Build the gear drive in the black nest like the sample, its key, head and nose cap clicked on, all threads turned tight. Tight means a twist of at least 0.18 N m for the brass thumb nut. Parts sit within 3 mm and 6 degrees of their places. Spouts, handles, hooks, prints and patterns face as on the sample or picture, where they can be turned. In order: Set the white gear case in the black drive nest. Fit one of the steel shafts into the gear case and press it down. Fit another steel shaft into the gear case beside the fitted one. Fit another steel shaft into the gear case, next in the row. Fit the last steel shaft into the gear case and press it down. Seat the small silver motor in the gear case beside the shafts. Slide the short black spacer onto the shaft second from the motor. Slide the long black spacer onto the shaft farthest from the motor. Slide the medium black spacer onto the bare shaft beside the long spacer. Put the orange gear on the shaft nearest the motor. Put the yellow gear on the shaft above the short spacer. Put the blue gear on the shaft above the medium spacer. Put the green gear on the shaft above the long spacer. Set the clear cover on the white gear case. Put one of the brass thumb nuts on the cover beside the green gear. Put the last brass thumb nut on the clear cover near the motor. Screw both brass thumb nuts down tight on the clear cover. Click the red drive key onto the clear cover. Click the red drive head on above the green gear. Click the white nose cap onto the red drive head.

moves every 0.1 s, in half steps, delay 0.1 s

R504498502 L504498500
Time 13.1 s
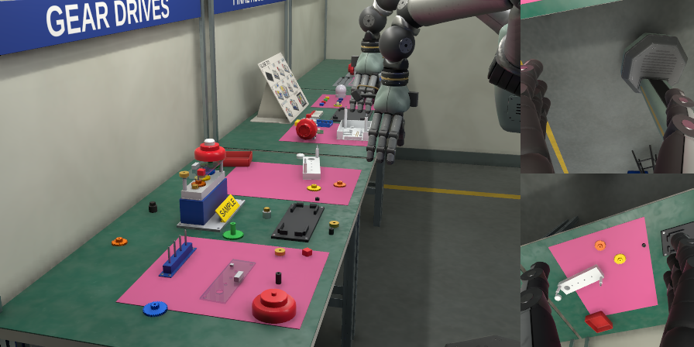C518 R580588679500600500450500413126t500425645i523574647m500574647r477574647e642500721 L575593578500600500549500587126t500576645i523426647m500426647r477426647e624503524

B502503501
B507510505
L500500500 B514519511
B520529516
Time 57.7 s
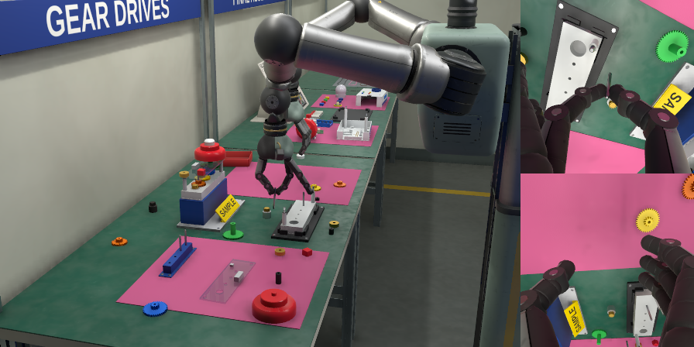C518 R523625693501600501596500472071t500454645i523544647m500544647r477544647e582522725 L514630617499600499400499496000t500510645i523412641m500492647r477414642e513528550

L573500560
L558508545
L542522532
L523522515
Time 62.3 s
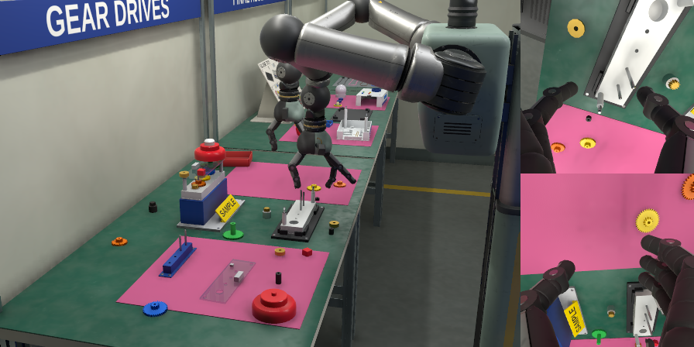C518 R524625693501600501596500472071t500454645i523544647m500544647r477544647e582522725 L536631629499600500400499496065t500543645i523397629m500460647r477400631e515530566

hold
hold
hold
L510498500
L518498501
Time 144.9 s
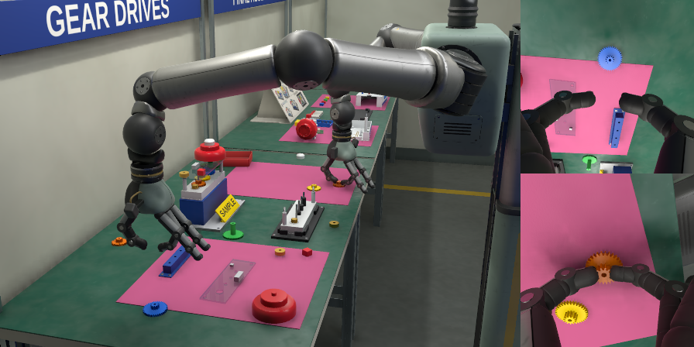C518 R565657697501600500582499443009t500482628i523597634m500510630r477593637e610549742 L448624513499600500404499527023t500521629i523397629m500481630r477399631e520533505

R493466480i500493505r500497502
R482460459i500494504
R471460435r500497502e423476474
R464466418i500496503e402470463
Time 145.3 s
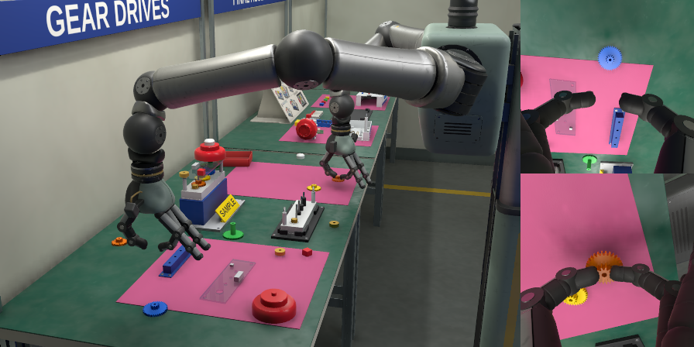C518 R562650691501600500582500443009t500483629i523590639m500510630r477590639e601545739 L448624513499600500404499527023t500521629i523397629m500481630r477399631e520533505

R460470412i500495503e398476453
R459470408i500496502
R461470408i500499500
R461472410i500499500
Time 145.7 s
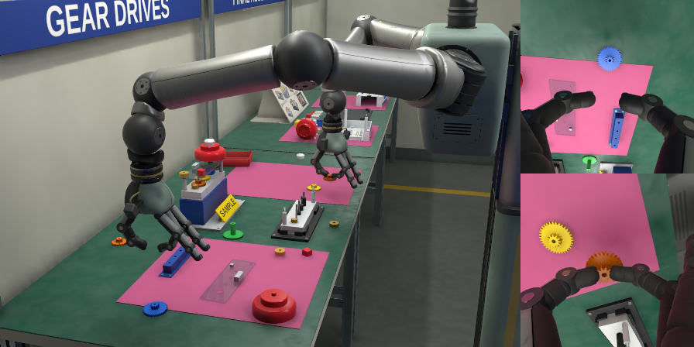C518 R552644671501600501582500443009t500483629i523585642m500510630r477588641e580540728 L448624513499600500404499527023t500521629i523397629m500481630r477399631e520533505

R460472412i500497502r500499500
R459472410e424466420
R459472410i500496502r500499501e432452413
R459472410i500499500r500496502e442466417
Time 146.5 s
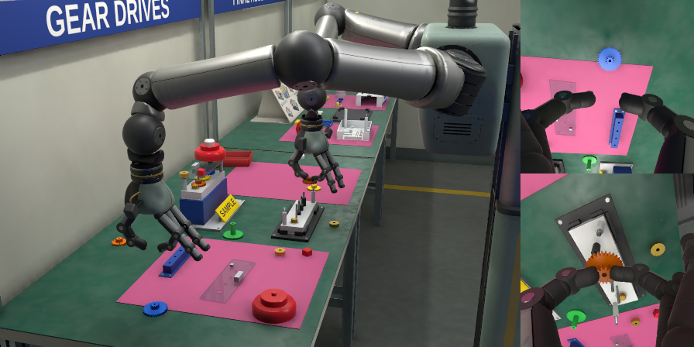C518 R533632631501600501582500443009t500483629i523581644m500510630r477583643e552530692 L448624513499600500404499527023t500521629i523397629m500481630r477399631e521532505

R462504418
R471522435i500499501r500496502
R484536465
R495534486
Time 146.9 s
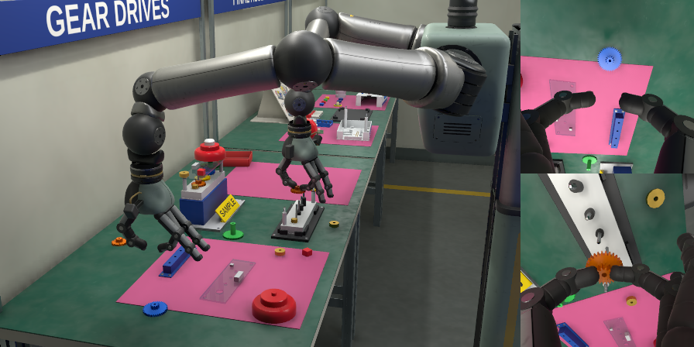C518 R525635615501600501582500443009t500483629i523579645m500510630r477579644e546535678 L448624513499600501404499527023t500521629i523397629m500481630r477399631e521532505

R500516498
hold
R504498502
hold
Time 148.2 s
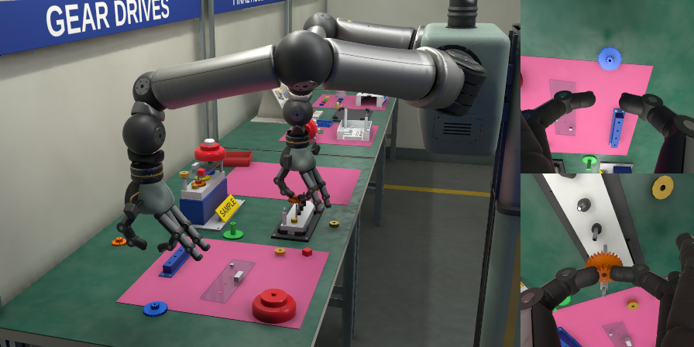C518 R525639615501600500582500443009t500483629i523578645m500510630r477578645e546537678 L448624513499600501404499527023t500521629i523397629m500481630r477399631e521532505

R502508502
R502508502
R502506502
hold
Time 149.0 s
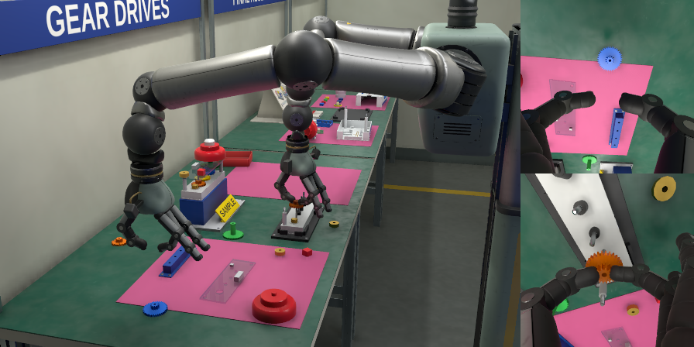C518 R525642615501600500582499443009t500483629i523578645m500510630r477578645e545538677 L448624513499600501404499527023t500521629i523397629m500481630r477399631e521533505

R502520502
R502520502
R502520502
R502520502
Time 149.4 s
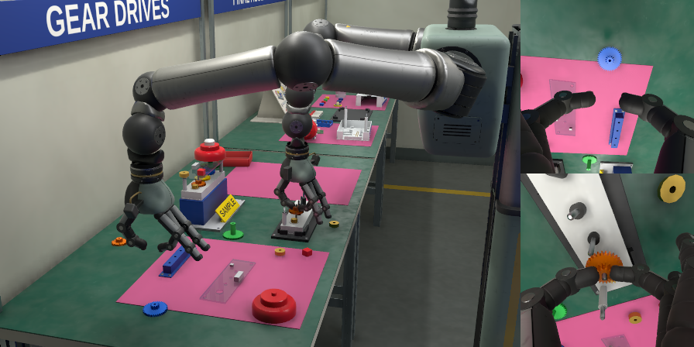C518 R525647615501600501582499443009t500483629i523578645m500510630r477578645e545541676 L448624513499600501404499527023t500521629i523397629m500481630r477399631e521533505

R502520502
R502518502
R504510502
hold
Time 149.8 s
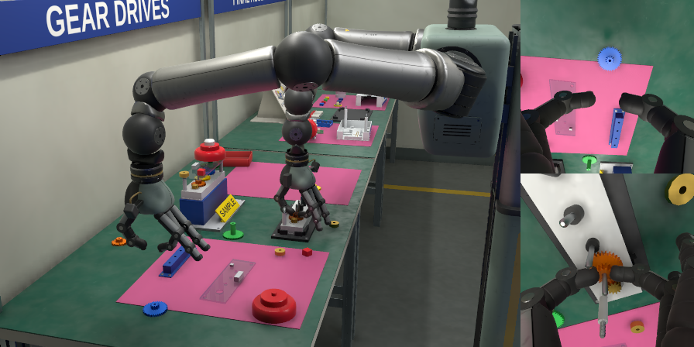C518 R525651615501600501582499443009t500483629i523578645m500510630r477578645e545544676 L448624513499600501404499527023t500521629i523397629m500481630r477399631e521533505

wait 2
Rt500502499m500496499
R502498500t500500501m500499500
Rt500499500m500501500
R502498502
R502496502t500499499m500501499
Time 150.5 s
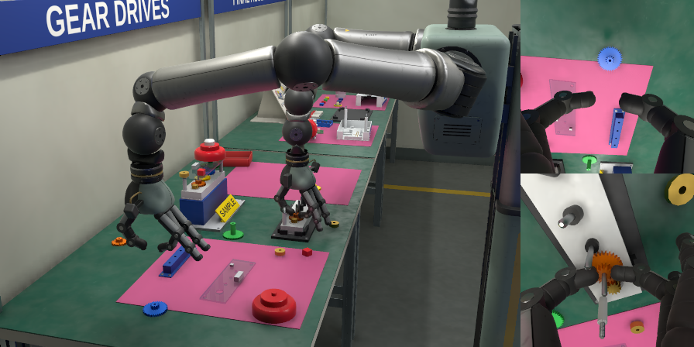C518 R525651615501600501582499443012t500482629i523578645m500511631r477578645e545544676 L448624513499600501404499527023t500521629i523397629m500481630r477399631e521533505

R502494502t500499500m500501500
Rt500495500i500502499m500505500r500502499
Rt500493500i500513493m500510500r500513493
R502498500t500495500i500517489m500508500r500516490
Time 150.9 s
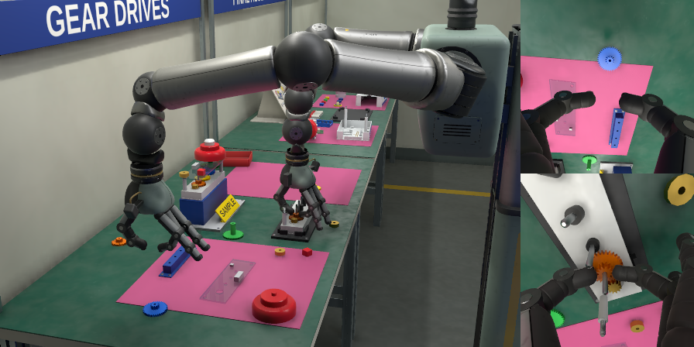C518 R525650615501600501582499443019t500478629i523581644m500516631r477581644e545543676 L448624513499600501404499527023t500521629i523397629m500481630r477399631e521533505

Rt500499500i500517489r500517489
R502496500t500502500i500511492m500501500r500513491
R502486502i500509493r500509493
R504472504r500505496
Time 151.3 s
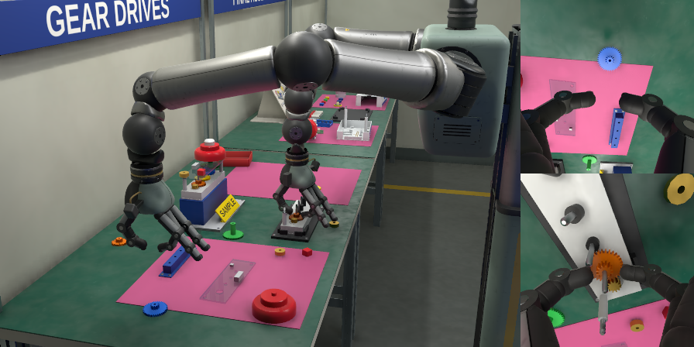C518 R525649615501600501582499443025t500477628i523598633m500520631r477600632e545543676 L448624513499600501404499527023t500521629i523397629m500481630r477399631e521533505

R507450518
R512434539i500502498r500502498
R517444569e527454569
R525466593
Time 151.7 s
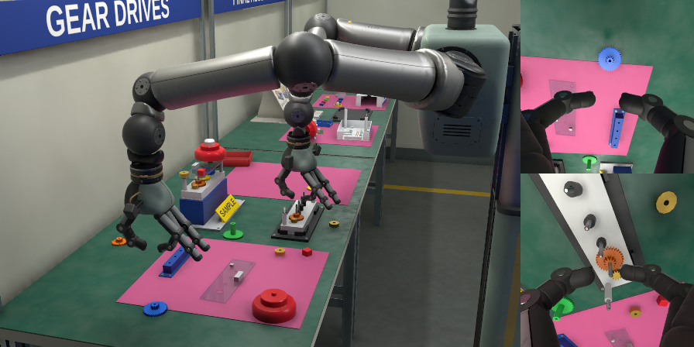C518 R527638623501600500582499443024t500478629i523602630m500520631r477602630e549534686 L448624513500600501404499527023t500521629i523397629m500481630r477399631e521533505

R527486603500500500500
R525502603
R525510605
R527516601
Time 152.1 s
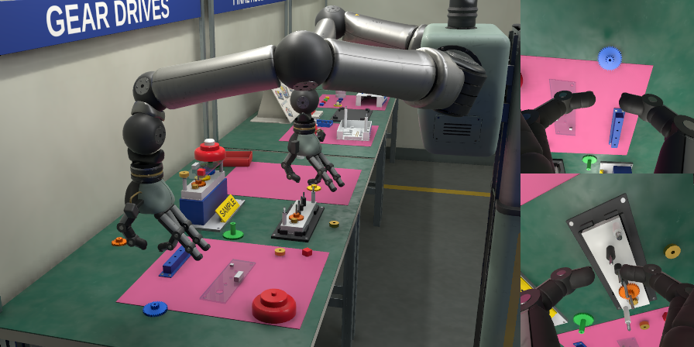C518 R532637646501600500582499443024t500478629i523602629m500520631r477603629e559533706 L448624513499600500404499527023t500521629i523397629m500481630r477399631e521533505

R527520603e556504571
R527522603
R525520601
R525520601
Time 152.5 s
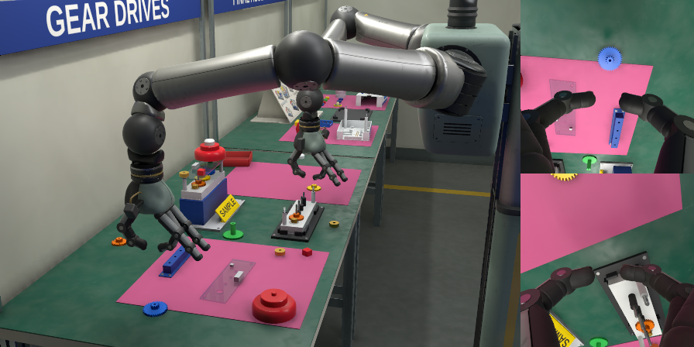C518 R538642668501600500582499443024t500478629i523602629m500520631r477603629e573535722 L448624513499600501404499527023t500521629i523397629m500481630r477399631e521533505

R525522599
R523524591502500502500
R518530571
R512532547e531530524
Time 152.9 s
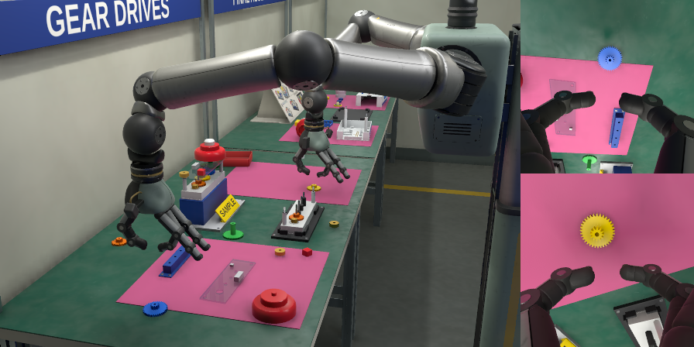C518 R543648687501600500582500443024t500478629i523602629m500520631r477603629e587539732 L448624513499600500404499527023t500521629i523397629m500481630r477399631e521533505

R507520524500500500500e515526511
hold
hold
hold
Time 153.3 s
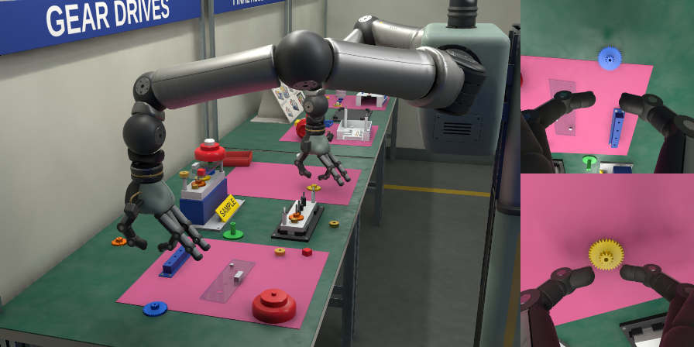C518 R544651690501600500582499443024t500478629i523602629m500520631r477603629e590542734 L448624513499600500404499527023t500521629i523397629m500481630r477399631e521533505

hold
hold
R502516502
R502530502
R502534500
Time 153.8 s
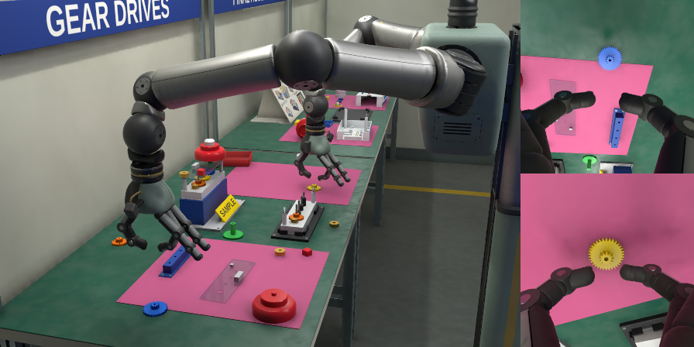C518 R544653690501600500582500443024t500478629i523602629m500520631r477603629e589544734 L448624513499600500404499527023t500521629i523397629m500481630r477399631e521533505

R500528500
R502516500
R502504500
hold
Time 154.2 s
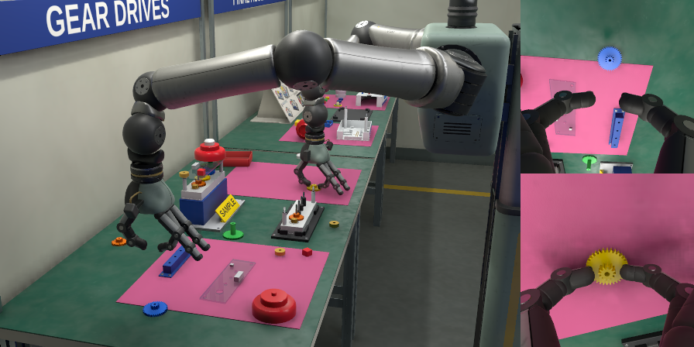C518 R544658690501600501582500443024t500478629i523602629m500520631r477603629e588546734 L448624513499600500404499527023t500521629i523397629m500481630r477399631e521533505

hold
Rt500503500m500497500 L502528502500496500500t500501500m500499500
Rt500505500m500495500 L500560502500490500500
Rm500495500 L498584502500488500500e483564515
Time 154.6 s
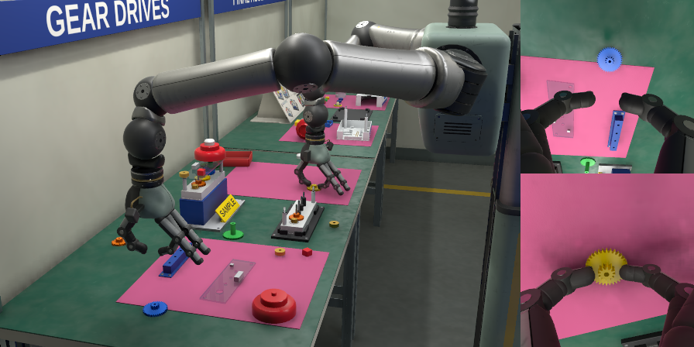C518 R544658690501600500582500443020t500480629i523602629m500518630r477603629e588546734 L448631513500600500403500524024t500522629i523397629m500480630r477399631e519536506

Rt500504500m500495500 L496590504500488500500
Rt500503500m500495500 L500580504500488500500
Rt500503500m500495500 L500562504500488502500
Rt500503500m500495500 L502534502
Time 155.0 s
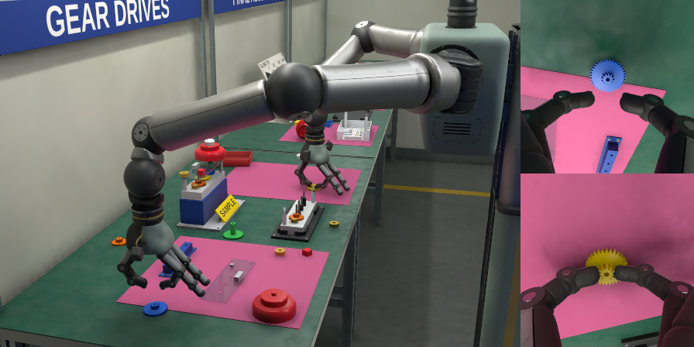C518 R544658690501600500582500443011t500484629i523602629m500513631r477603629e588546734 L447648514500600500401500515024t500522629i523397629m500480630r477399631e517548509

Rt500500499m500498499r500499501
Rt500501498i500496503m500496497r500496504 L502496500500500500500
Rt500503497i500494505m500494495r500494505
Ri500494505m500494497r500494505
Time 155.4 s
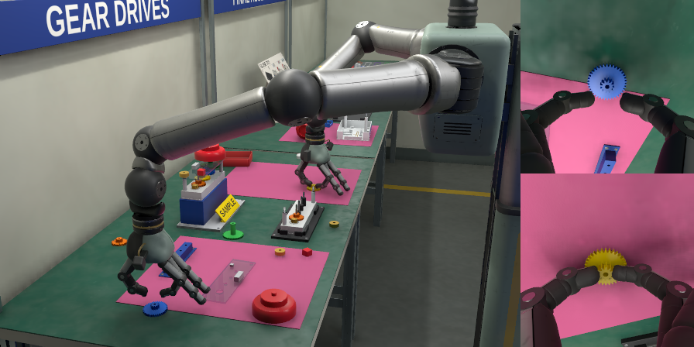C518 R544658690501600500582500443010t500483628i523599632m500511630r477600632e588546734 L447650514500600500401500514024t500522629i523397629m500480630r477399631e517549509

R502498500t500505498i500494505m500494497r500494505
R502492500i500494505m500494498r500494505
R502482498i500493505r500493505
R500468490i500493504
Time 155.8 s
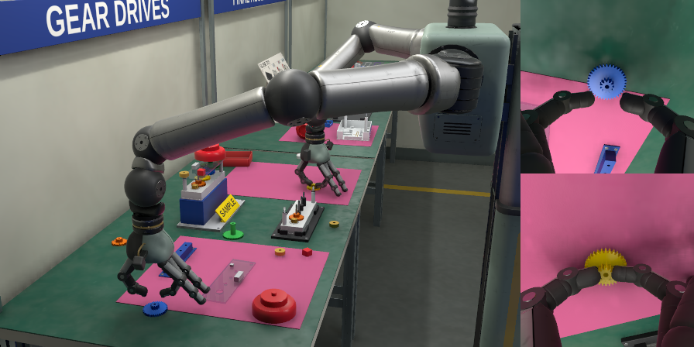C518 R544656690501600500582500443009t500484628i523592637m500512630r477593638e588546734 L447650514500600500401500514024t500522629i523397629m500480630r477399631e517549509

R497454478i500493504m500493497
R492450452i500493504r500496503
R484450427i500493504r500495503e446472463
R479458409i500493504r500496502e431474451
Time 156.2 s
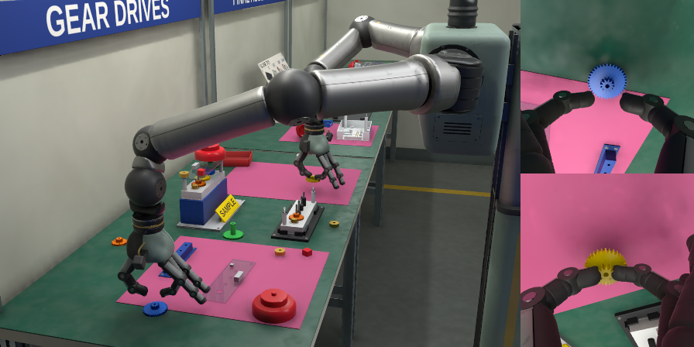C518 R541646680500600500582500443009t500485628i523584642m500511630r477588641e582540730 L447650514500600500401500514024t500522629i523397629m500480630r477399631e517549509

R479466403r500499500e427480442
R481472401i500496502m500493496r500499501
R479474403r500496502
R479474403r500497502 L504496502
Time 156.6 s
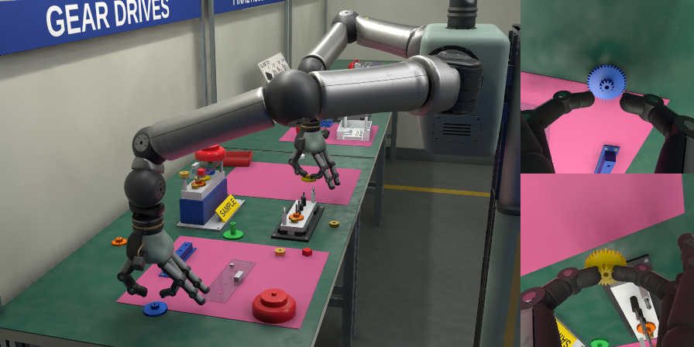C518 R536640659501600501582500443009t500485628i523579645m500511630r477585642e567537716 L446650514500600500401500514024t500522629i523397629m500480630r477399631e517549509

R479474401r500501499e438484417
R479474401r500500499e445464411
R479476401e451466406
R479484405t500503499r500498501
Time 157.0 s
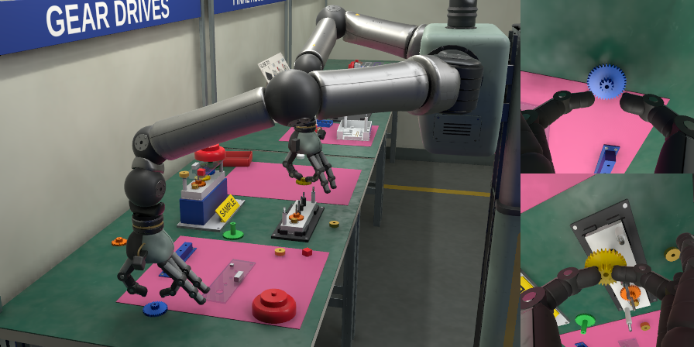C518 R530634636501600501582500443009t500485628i523578645m500511630r477582643e554531697 L446650514500600500401500514024t500522629i523397629m500480630r477399631e517549509

R482496415r500495502
R489516440
R494532468
R497524488
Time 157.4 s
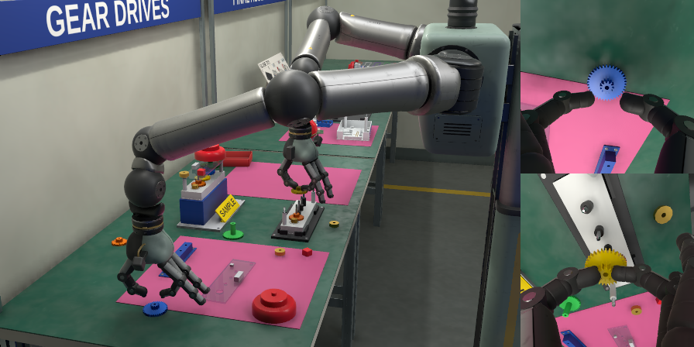C518 R526637622501600501582500443009t500484629i523578645m500511630r477578645e548534685 L446650514500600500401500514024t500522629i523397629m500480630r477399631e517549509

hold
hold
hold
hold
hold
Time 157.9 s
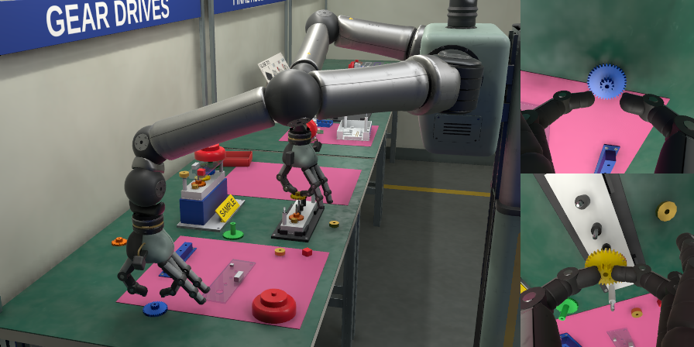C518 R526638622500600500582500443009t500484629i523578645m500511630r477578645e548535684 L447650514500600500401500514024t500522629i523397629m500480630r477399631e517549509

L504496504
L506496504
hold
hold
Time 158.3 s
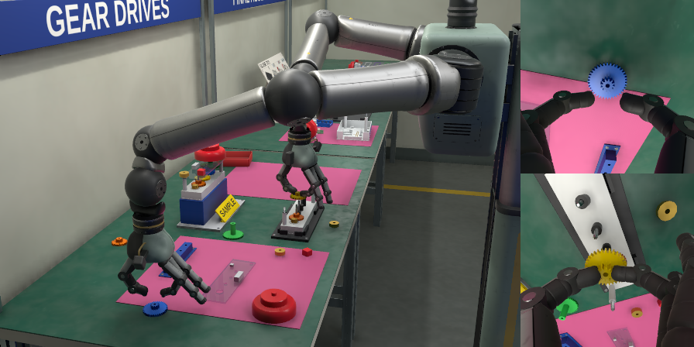C518 R526638622500600500582500443009t500484629i523578645m500511630r477578645e548535684 L447650514500600500401500514024t500522629i523397629m500480630r477399631e517549509

hold
R504504500
R504510500502500502500
R504510500
R504508500
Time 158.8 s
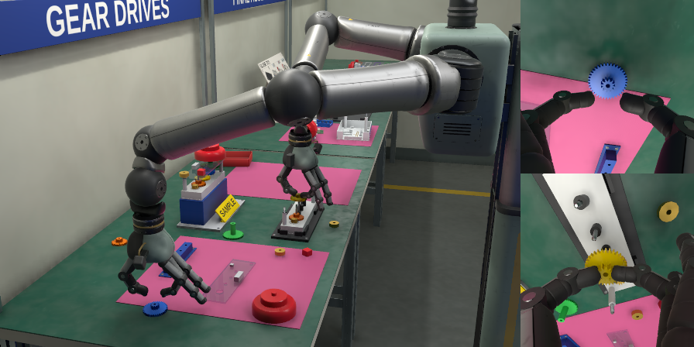C518 R526640622500600502582501443009t500484629i523578645m500511630r477578645e547536683 L447650514500600500401500514024t500522629i523397629m500480630r477399631e517549509

R502508502
R502506502
R502504502
hold
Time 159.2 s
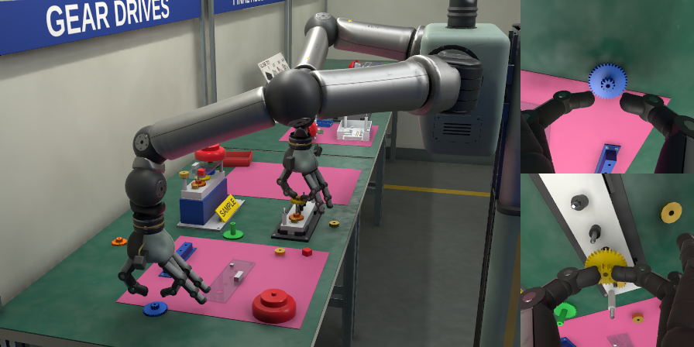C518 R526642622500600501582501443009t500484629i523578645m500511630r477578645e547537683 L447650514500600500401500514024t500522629i523397629m500480630r477399631e517549509

hold
hold
R504508502
R502518502
R502520502
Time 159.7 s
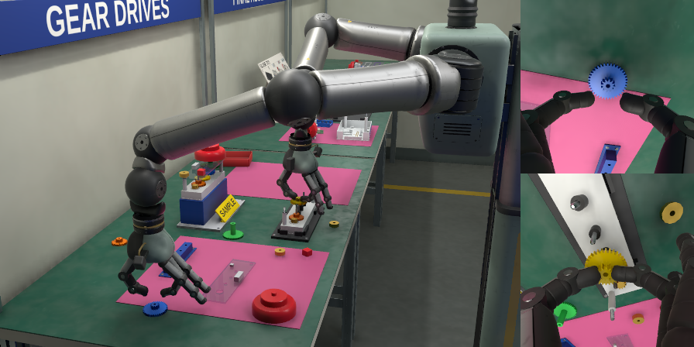C518 R526643622500600501582501443009t500484629i523578645m500511630r477578645e547538683 L447650514500600500401500514024t500522629i523397629m500480630r477399631e517549509

R502520502
R502520502
R502520502
R502512502
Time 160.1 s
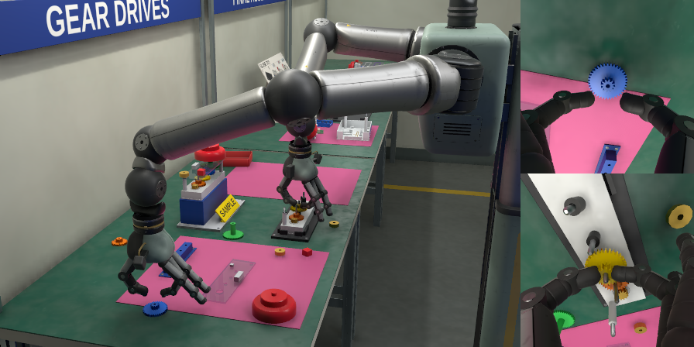C518 R526648622500600502582501443009t500484629i523578645m500511630r477578645e546541682 L447650514500600500401500514024t500522629i523397629m500480630r477399631e517549509

hold
hold
R504500502t500502499m500497499
R504498502t500501500m500499500
Rt500499500m500501500
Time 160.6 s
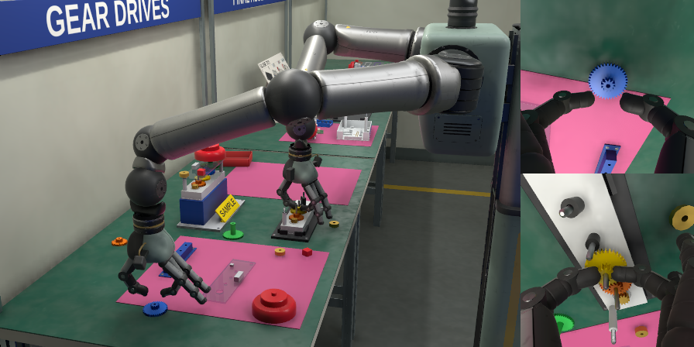C518 R526649622500600502582501443009t500484628i523578645m500511630r477578645e546542682 L447650514500600500401500514024t500522629i523397629m500480630r477399631e517549509

R502498502
R502496502t500498500m500501500
R502494502m500501500
Rt500494500i500502499m500505500r500502499
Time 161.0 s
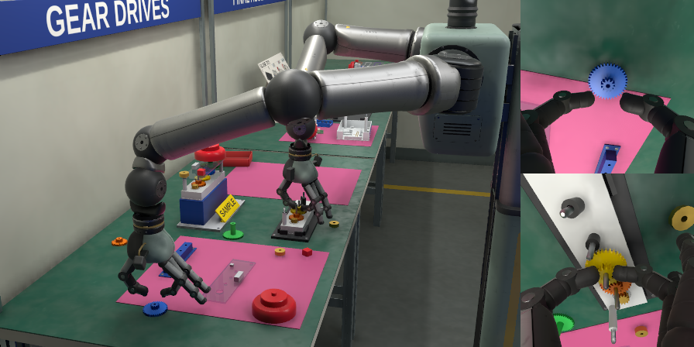C518 R526649622500600502582501443012t500483629i523578645m500513630r477578645e546541683 L447650514500600500401500514024t500522629i523397629m500480630r477399631e517549509

Ri500513493m500507500r500512494
Rt500496500i500515491r500517491
Rt500499500i500515491r500514492
R502496500i500512491r500513491 L504500502
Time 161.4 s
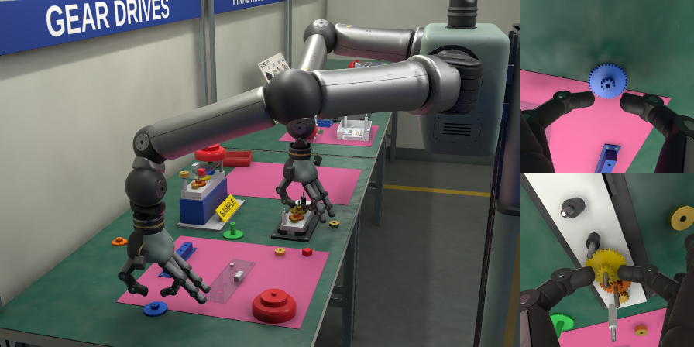C518 R526648622500600502582501443023t500478629i523590639m500519630r477591639e546541683 L447650514500600500401500514024t500522629i523397629m500480630r477399631e517549509

R502486500i500510492r500509493e500488498 L504512502
R504474506i500505496r500507494e504478506 L504526502
R509462528500496500500i500507494 L502532502
R517454551500490500500i500504496r500502498 L504528502
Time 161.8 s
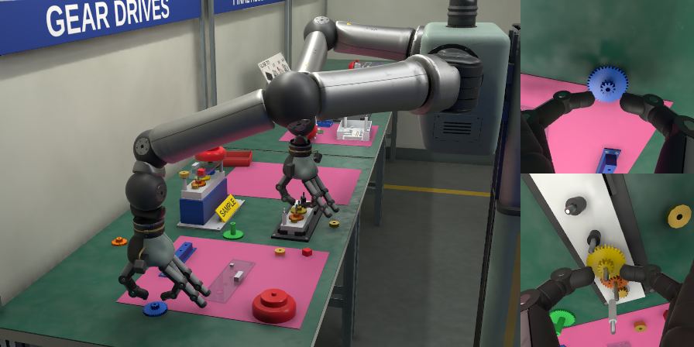C518 R527645623500600501583501444024t500478629i523599633m500520630r477600631e548537685 L447654514500600500401500514024t500522629i523397629m500480630r477399631e516552510

R522458575498488500500i500502498r500504496 L504512504
R528468589498488500500r500504496
R529474593500488500500e548478576
R527476593502488498500r500503498e552476572 Lm500500501
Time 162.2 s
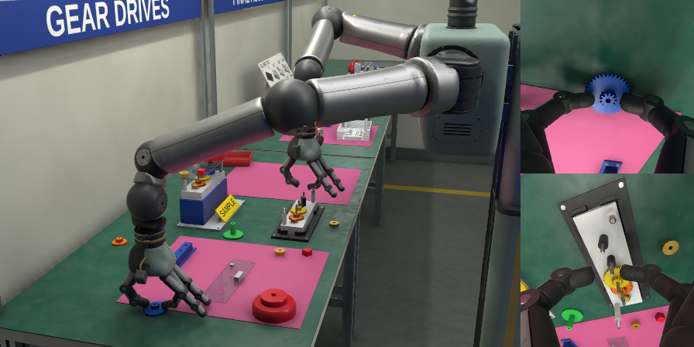C518 R532636640499600500587501451024t500478629i523602630m500520630r477600632e558531703 L447657514500600500401500514024t500522629i523397629m500480630r477399631e516554510

R527478595502488498500e560478575
R529478593500488500500r500503497e566484573
R529476595500490500500e571488569
R527476595500490500500e575490564
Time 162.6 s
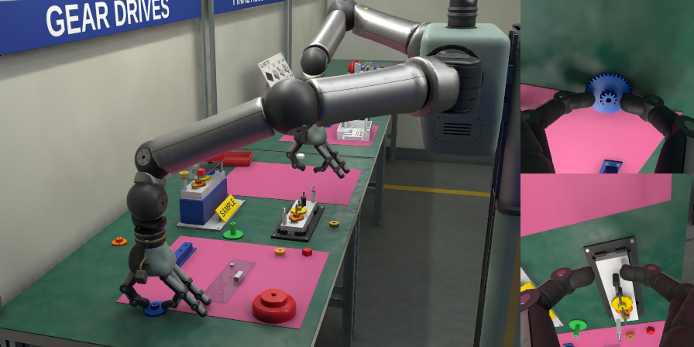C518 R538632660500600500591500459024t500478629i523602629m500520630r477602630e573526719 L447657514500600500401500514024t500522629i523397629m500481630r477399631e516554511

R527478593500488498500
R526478587502488498500 Lm500499501
R524480575502488500500
R519484559500490500500
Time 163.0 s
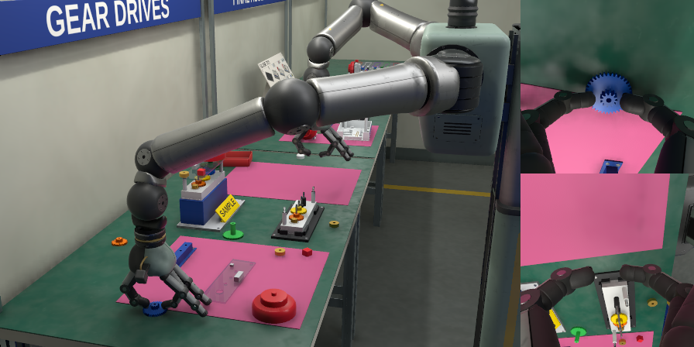C518 R543627680500600500595500468024t500478629i523602629m500520630r477603629e590526731 L447657514500600500401500514024t500522629i523397629m500481630r477399631e516554511

R512492533 Lm500498501
R502496510502498500500
R500498500
R500498498500500500500
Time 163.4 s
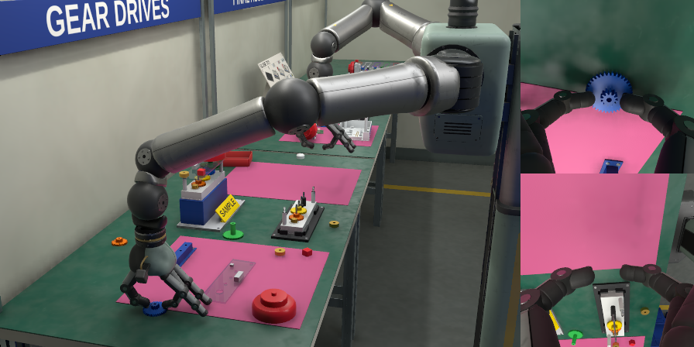C518 R545625686500600500596500472024t500478629i523602629m500520630r477603629e594526733 L447657514500600500401500514024t500522629i523397629m500480630r477399631e516554511

hold
hold
L502500500
L502500498
Lm500499502
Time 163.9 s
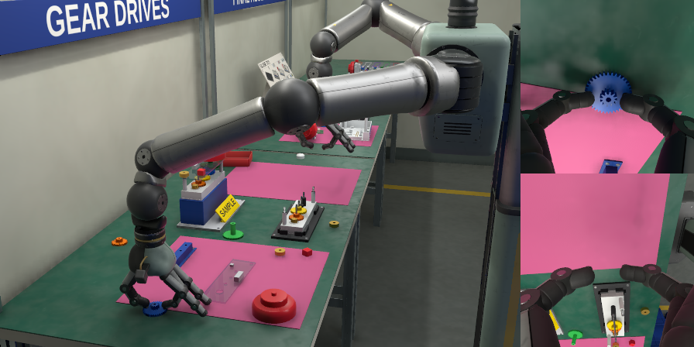C518 R545625686501600500596499471024t500478629i523602629m500520630r477603629e594526733 L447657514500600500401500514025t500522629i523397629m500480630r477399631e516554511

hold
L502500500
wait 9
Lt500497500m500503500r500498498
Lt500495500m500505500
Lm500505500
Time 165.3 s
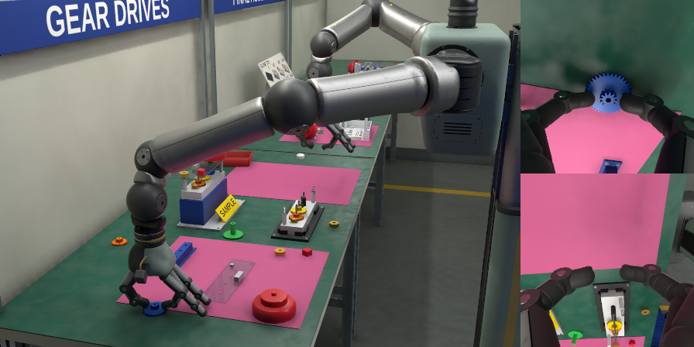C518 R545625686501600500596499471024t500478629i523602629m500520630r477603629e594526733 L447657514500600500401500514021t500520629i523397629m500482630r477400631e516554511

Lt500496500m500505500
Lt500497500m500504500
Lm500504500
Lt500497500m500504500
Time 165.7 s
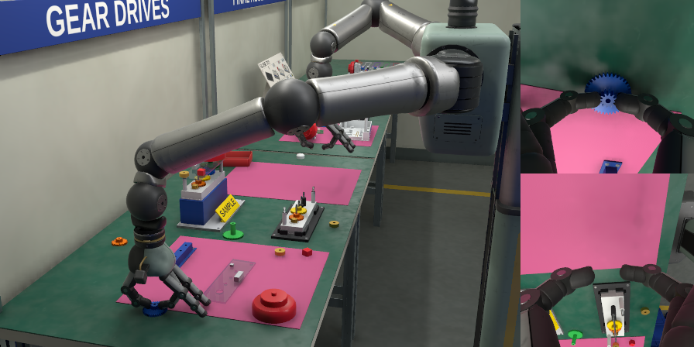C518 R545625686501600500596499471024t500478629i523602629m500520630r477603629e594526733 L447657514500600500401500514011t500516629i523397629m500487630r477400632e516554511

Lt500501500m500501500
Lt500499499i500503503m500503498r500499499
Lt500497498i500506505m500506497r500503502
L502496500t500497498i500506505r500506505
L502488500t500496498i500506505m500506497r500506505
